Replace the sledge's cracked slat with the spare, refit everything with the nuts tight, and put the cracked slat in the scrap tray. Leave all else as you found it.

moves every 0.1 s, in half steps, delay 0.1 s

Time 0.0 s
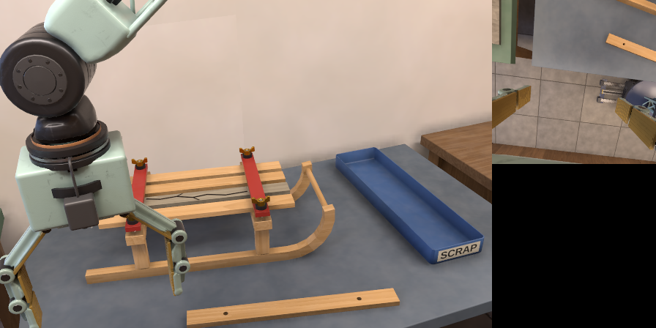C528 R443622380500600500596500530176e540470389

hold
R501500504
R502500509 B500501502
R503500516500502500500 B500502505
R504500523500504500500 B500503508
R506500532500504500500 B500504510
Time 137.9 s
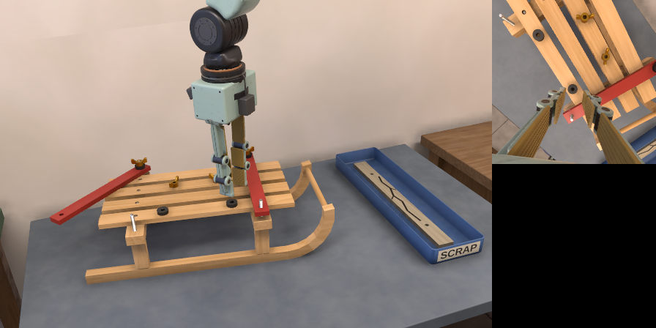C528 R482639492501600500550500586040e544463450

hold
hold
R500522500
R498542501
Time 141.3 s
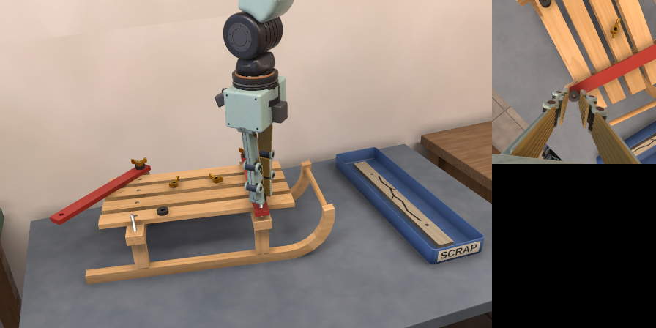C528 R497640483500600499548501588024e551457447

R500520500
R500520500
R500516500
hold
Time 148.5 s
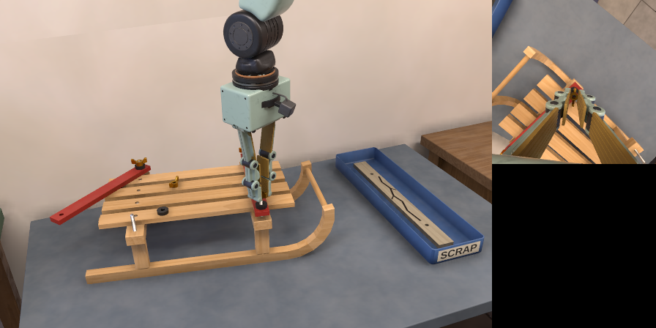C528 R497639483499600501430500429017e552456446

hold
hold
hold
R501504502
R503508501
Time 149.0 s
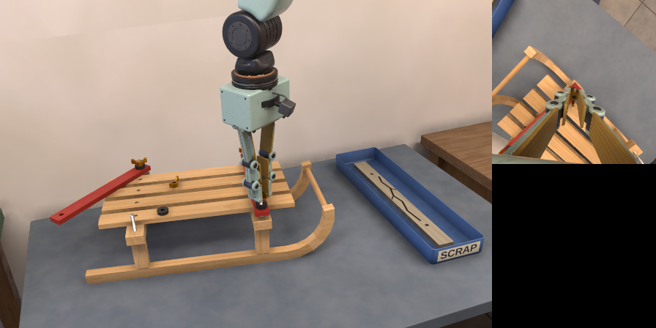C528 R497639483500600501430500429017e552456446

R501510502
R500508500
R500508500
R500510500
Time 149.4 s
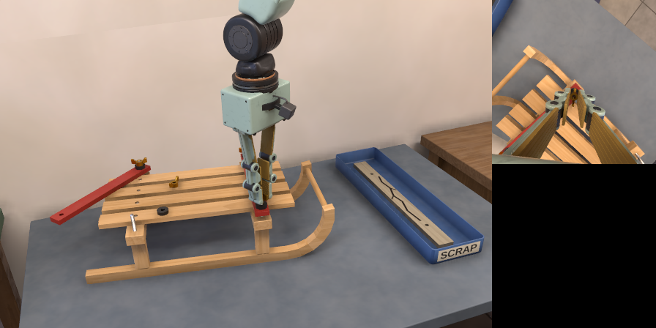C528 R497641483500600501430500429017e551457447

hold
hold
hold
R500500500501534502508
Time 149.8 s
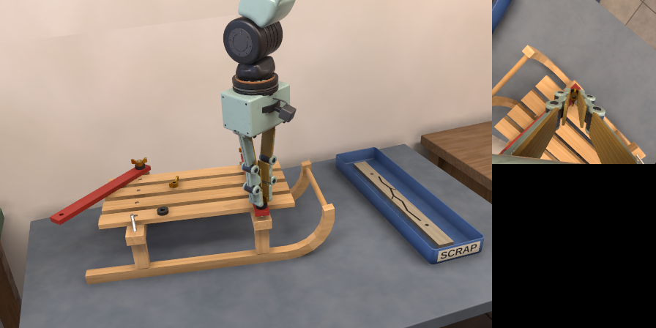C528 R497642483500600501430500429017e550458447

R500502500501568502500
R500502500500584500500
R500502500498584501500
R500500500498586501500
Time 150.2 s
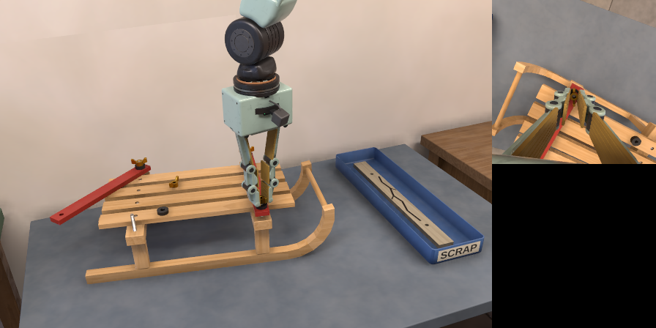C528 R497642483499600501408500461017e550458447

R500500500499586503500
R500500500500584500500
R500500500500584500500
R500500500498584501500
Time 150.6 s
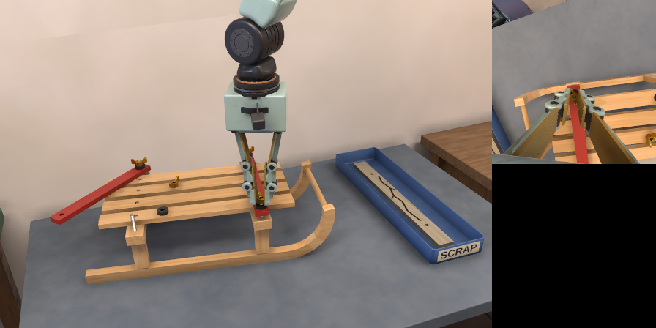C528 R497642483499600501402499522017e550458447

R500500500499586503500
R500500500498586501500
R500500500500586500500
R500500500500584500500
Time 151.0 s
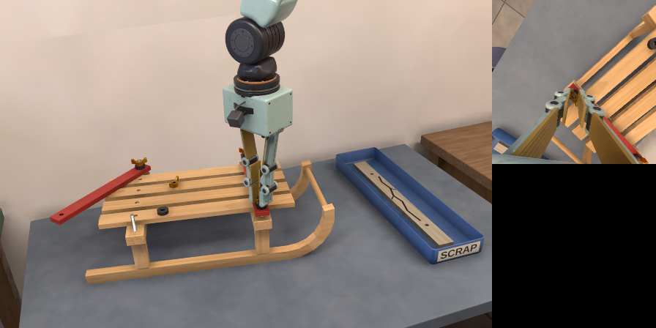C528 R497642483499600501433499575017e550458448

R500500500500586500500
R500500500498586501500
R500500500498586501500
R500500500501586502500
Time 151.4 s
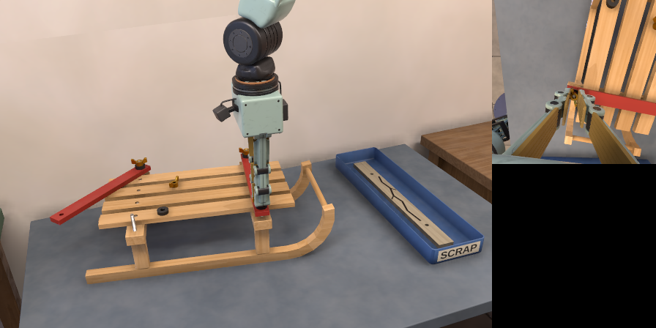C528 R497642483500600501489499599017e550458448

R500500500500584500500
R500500500500584500500
R500500500498586501500
R500500500499586503500
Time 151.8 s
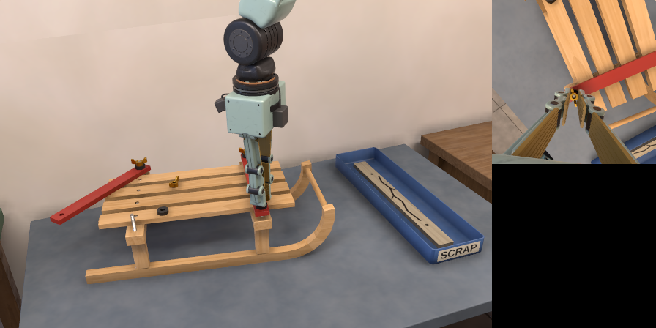C528 R497642483500600501549499587017e550458448

R500500500499586503500
R500500500500586500500
R500500500499584498500
R500500500500584500500
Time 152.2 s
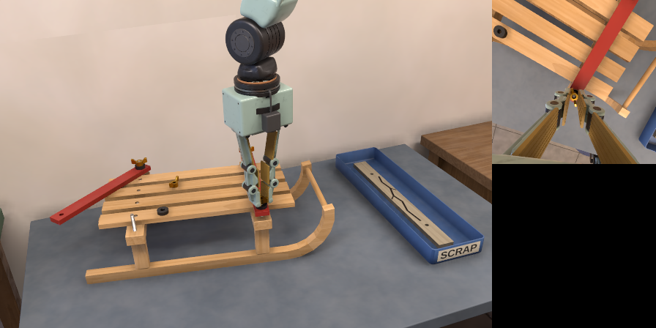C528 R497642483499600501591501541017e550458448

R500500500499586503500
R500500500499586503500
R500500500498586501500
R500502500500586500500
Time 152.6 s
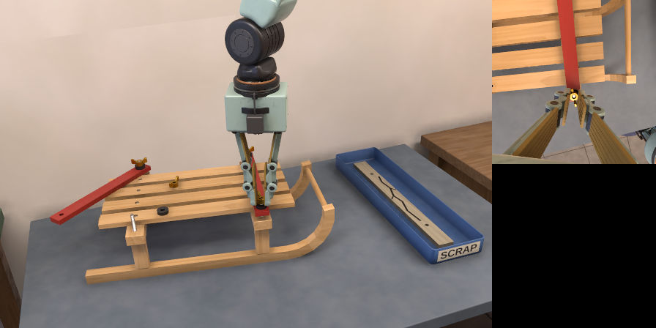C528 R497642483499600500598501480017e550458448

R500502500500584500500
R500502500498584501500
R500502500498586501500
R500502500500586500500
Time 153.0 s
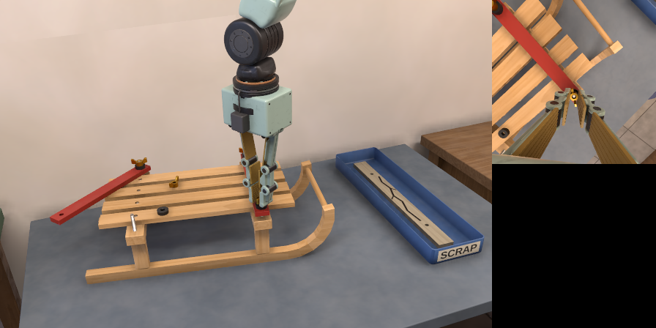C528 R497642483499600501569501427017e550458448

R500502500500584500500
R500502500498586501500
R500502500499586503500
R500502500500586500500
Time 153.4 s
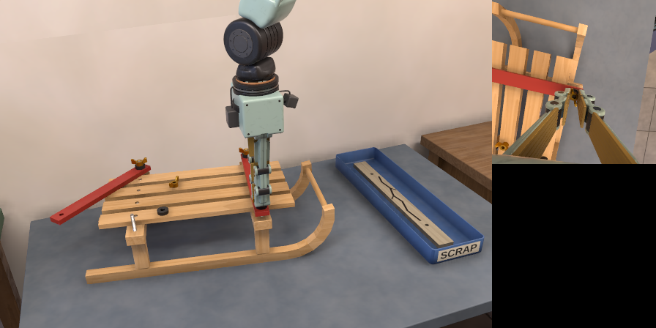C528 R497642483499600500513500401017e550458448

R500500500500580500500
R500500500500550500500
R500500500500520500500
hold
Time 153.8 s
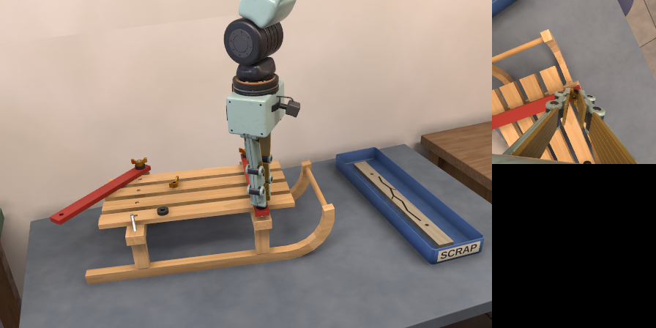C528 R497642483499600501461500408017e550458448

hold
R500500500500496500531
R500500500500488500500
R500500500500460500500
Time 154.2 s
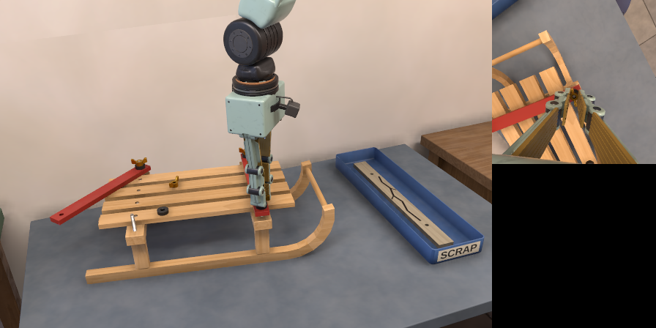C528 R497642483500600501460500408017e550458448

R500500500500432500500
R500500500500418500500
R500500500500416500500
R500500500500416500500
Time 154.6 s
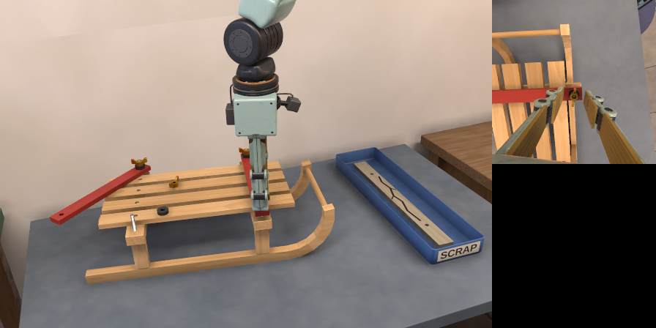C528 R497642483500600501501501400048e550458448

R500500500500416500500
R500500500502416499500
R500500500502416499500
R500500500500416500500
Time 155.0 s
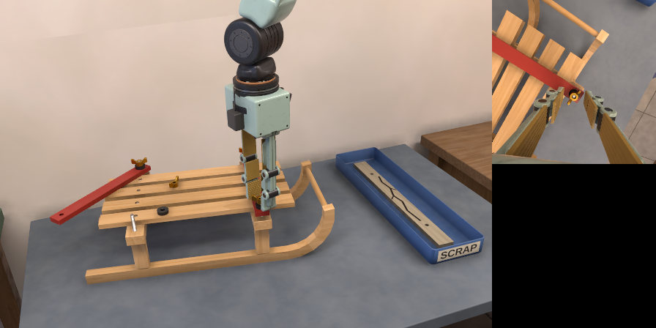C528 R497642483499600501559501419048e550458448

R500500500500416500500
R500500500500416500500
R500500500502416499500
R501500502502416499500
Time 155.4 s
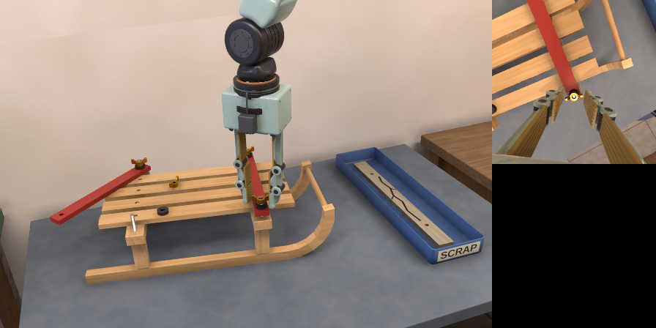C528 R497642483499600501595501468048e550458448

R500500500499414498500
R500500500499416498500
R500500500500416500500
R500498500500416500500
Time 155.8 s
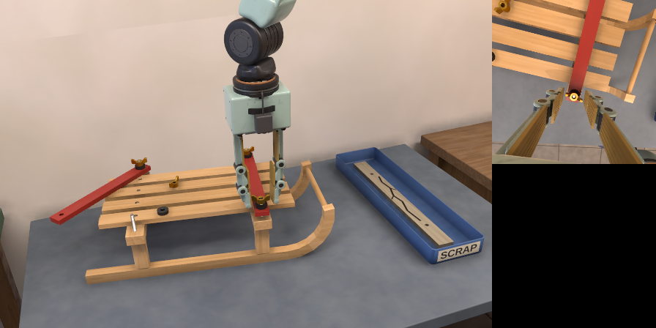C528 R497643483500600500596500529048e550458448

R500500500502416499500
R500500500502416499500
R500500500500416500500
R500500500500416500500
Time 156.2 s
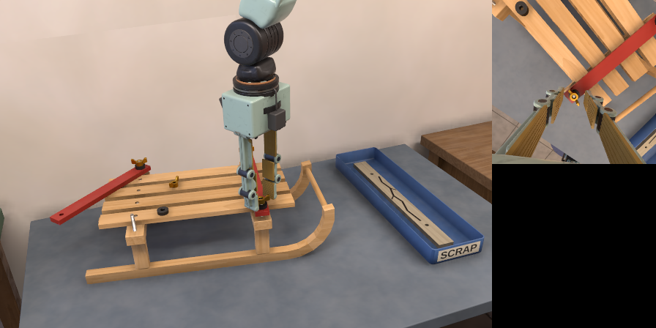C528 R497642483499600501561500579048e550458448

R500500500500416500500
R500498500502416499500
R501500502502416499500
R500502500501416497500
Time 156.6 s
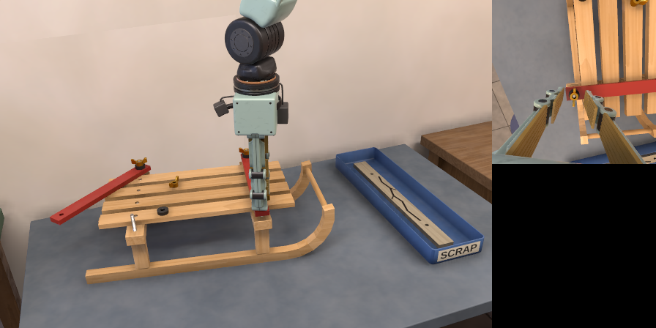C528 R497642483499600501504499600048e550458448

R500500500499416498500
R500498500500416500500
R500500500500416500500
R499500498500416500500
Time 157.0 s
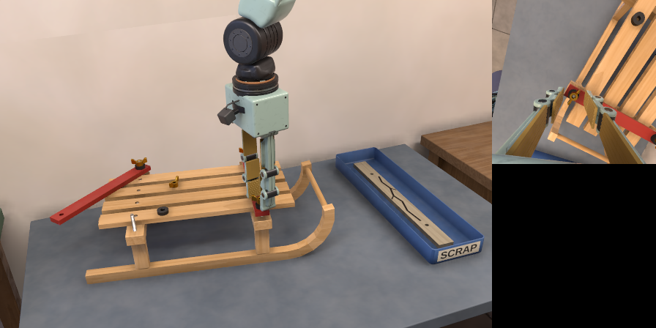C528 R497642483500600500446499584048e550458448

R498500501500416500500
R500500500502416499500
R500500500502416499500
R500500500500416500500
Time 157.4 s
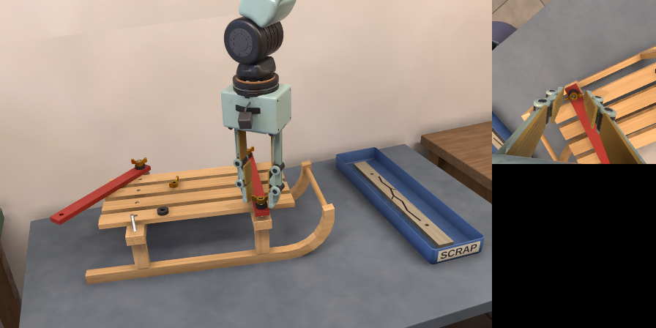C528 R497642483499600501407499537048e550458448

R500498500500416500500
R500500500500416500500
R500500500502416499500
R501500502502416499500
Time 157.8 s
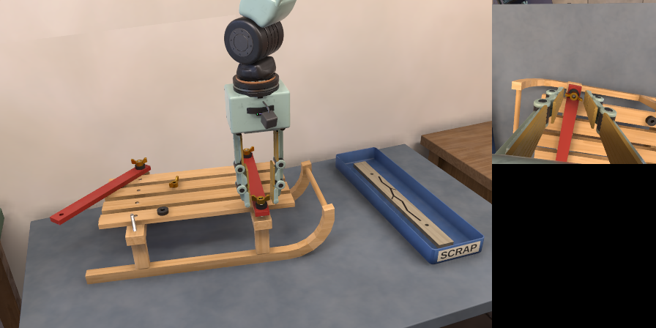C528 R497642483499600501403499477048e550458448

R500500500500422500467
R500500500500446500500
R500500500500480500500
R499500498500526500500
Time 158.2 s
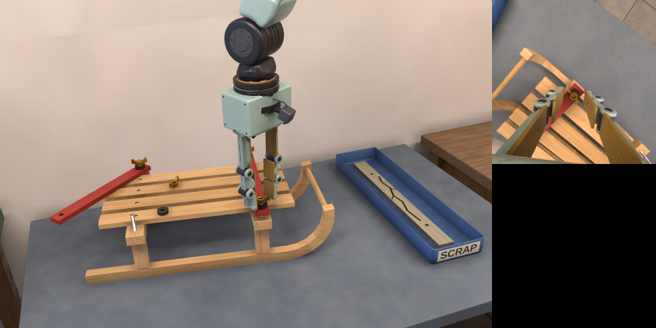C528 R497642483499600501428500430047e550458448

R500500500500564500500
R500500500500584500500
R500500500498588501500
R500500500498586501500
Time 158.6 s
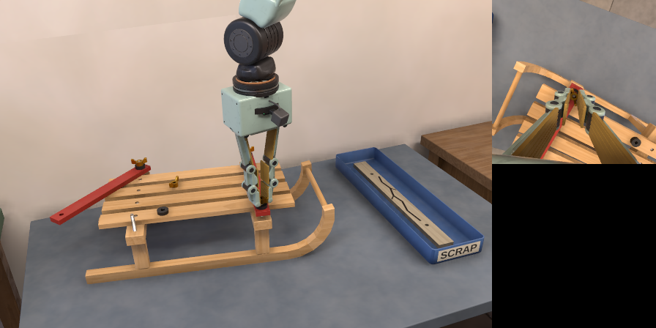C528 R497642483500600501408500460017e550458447

R500500500498586501500
R500500500500586500500
R500500500500586500500
R500500500500584500500
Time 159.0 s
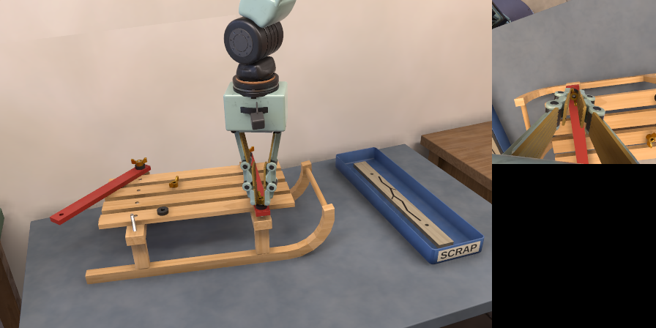C528 R497642483500600500402500522017e550458448

R500500500501584502500
R500500500501586502500
R500500500498586501500
R500500500498586501500
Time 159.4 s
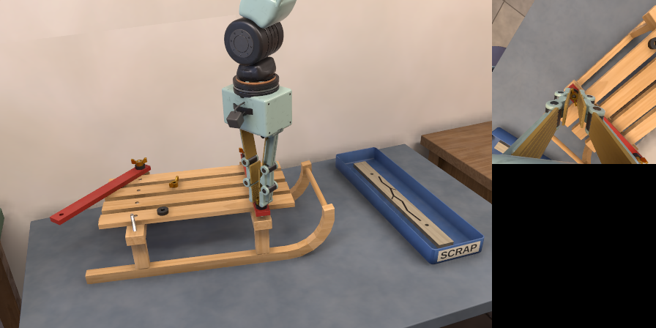C528 R497642483499600501434499575017e550458447

R500500500500584500500
R500500500500584500500
R500500500498586501500
R500500500499586503500
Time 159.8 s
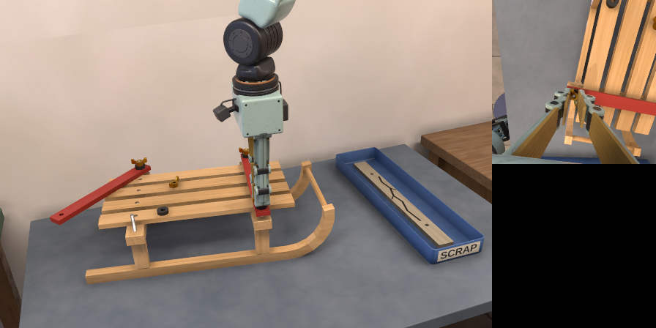C528 R497642483500600501489499599017e550458448

R498500501501586502500
R498500501500586500500
R498500501500586500500
R498500501500586500500
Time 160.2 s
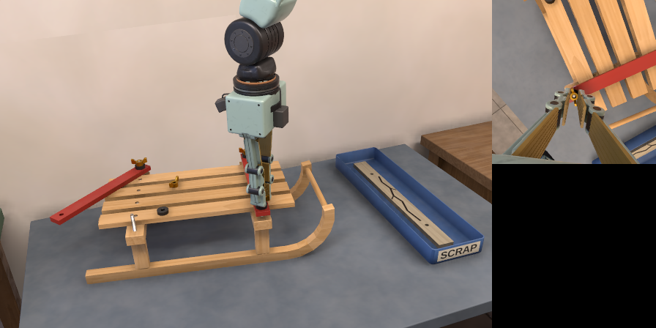C528 R497642483500600501550500587017e550458448

R500500500501584502500
R501500502499584503500
R501500502499586503500
R498500501498586501500
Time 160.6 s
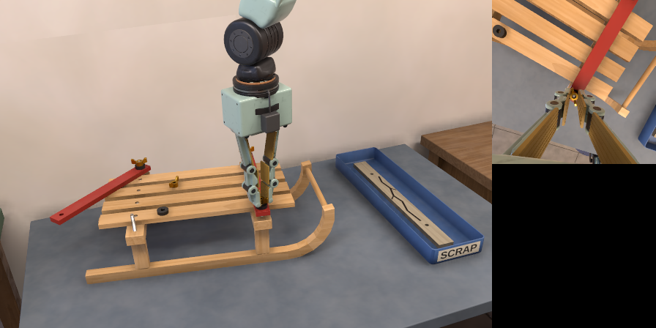C528 R497642483499600501591500541017e550458448

R498500501500586500500
R500500500500584500500
R500500500500584500500
R501500502500586500500
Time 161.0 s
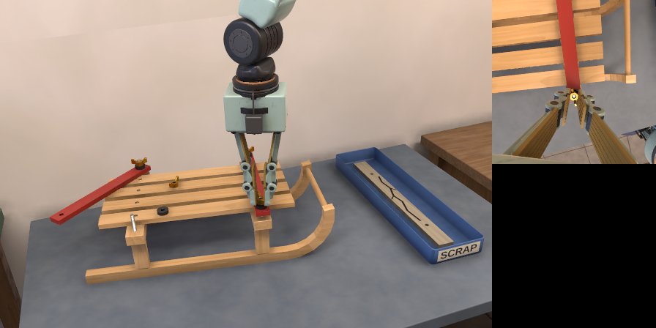C528 R497642483500600501598500480017e550458448

R500500500501586502500
R500500500501586502500
R500500500499584503500
R501500502498584501500
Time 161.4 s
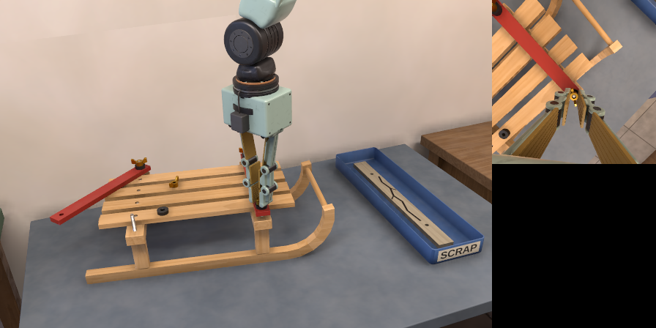C528 R497642483499600501568501426017e550458447

R501502502500586500500
R500502500500586500500
R500502500500586500500
R500502500498586501500
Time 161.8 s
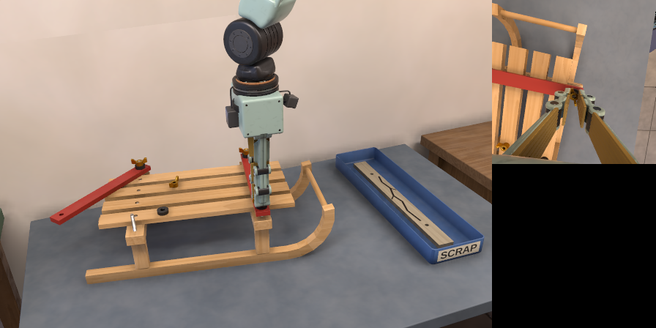C528 R497642483500600501512501401017e550458448

R500502500500580500500
R500500500501550502500
hold
R500500500500502500500
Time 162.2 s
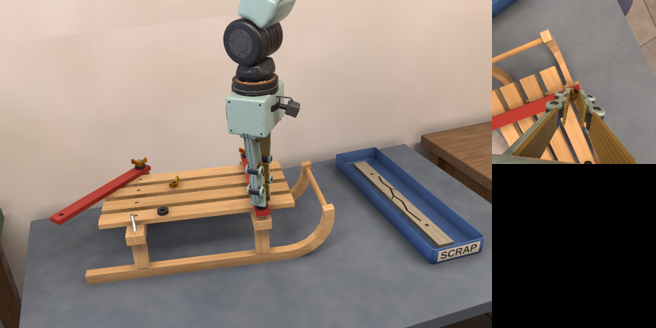C528 R497642483500600501460501408017e550458448

hold
hold
R500500500500496500531
R500500500500486500500
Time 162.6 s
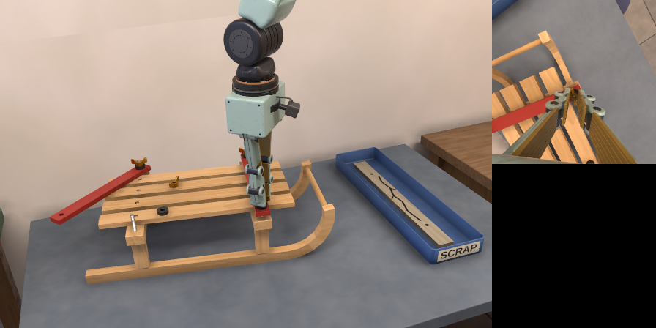C528 R497642483500600501459501409017e550458448

R500500500500460500500
R500500500500432500500
R500500500500418500500
R500500500500416500500
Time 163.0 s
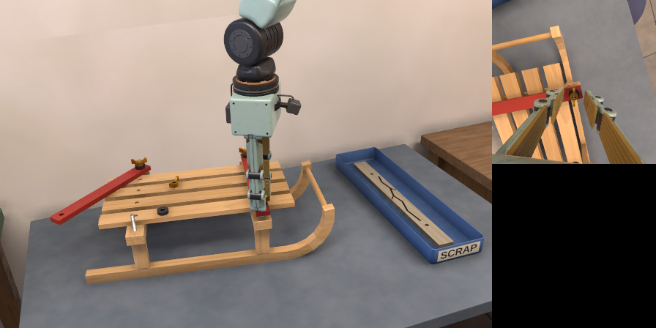C528 R497642483499600501486501401048e550458448

R500500500500416500500
R500500500502416499500
R500500500502416499500
R500500500499416498500
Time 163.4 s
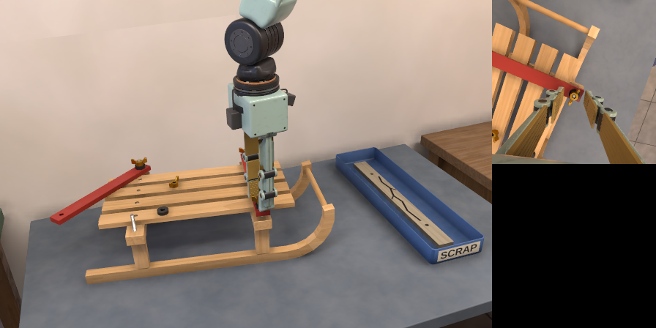C528 R497642483499600501545501411048e550458448

R501500502499414498500
R500502500500416500500
R500500500500416500500
R500500500502416499500
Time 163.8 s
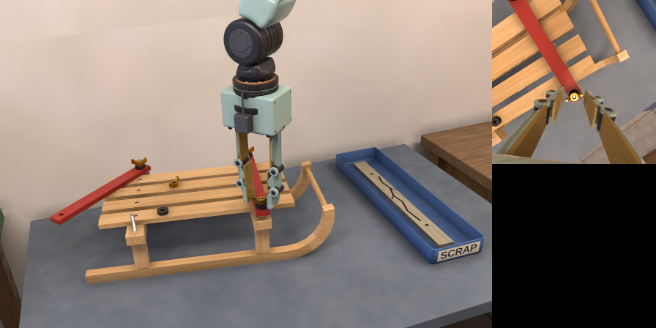C528 R497643483499600500589501454048e550458448

R500500500502416499500
R499500498500416500500
R500500500500416500500
R500500500500416500500
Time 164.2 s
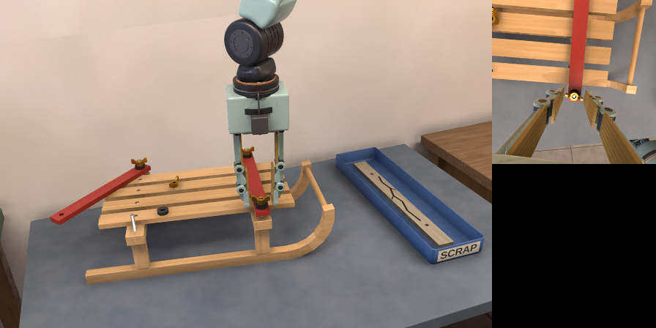C528 R497643483499600501599501514048e550458448

R500500500502416499500
R501500502501416497500
R500500500499416498500
R500500500500416500500
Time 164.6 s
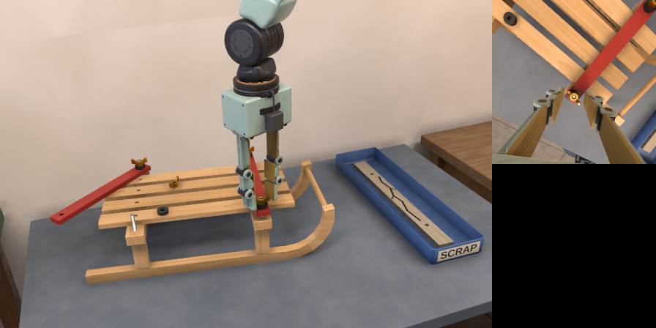C528 R497643483500600501573500568048e550458448

R500500500500416500500
R500500500502416499500
R500500500502416499500
R500500500500416500500
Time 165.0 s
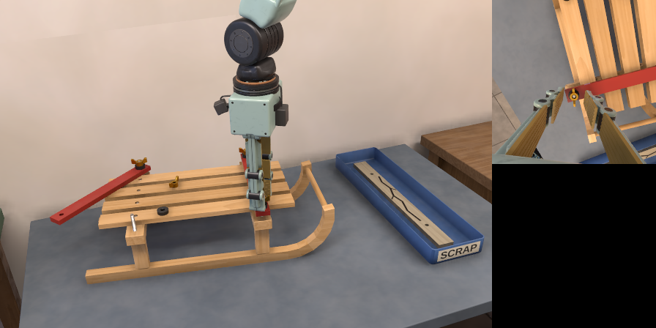C528 R497643483499600501520499598048e550458448

R500500500500416500500
R500500500500416500500
R500500500502416499500
R500500500502416499500
